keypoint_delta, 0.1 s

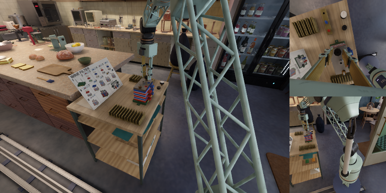R 15 442 864, -1 100 0, 69 1 -72, 42. Base. Head -16 37. Camera 1465, 0 60 80, 100 0 0

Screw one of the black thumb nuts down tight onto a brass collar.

R500500500503500476497500524 E501500
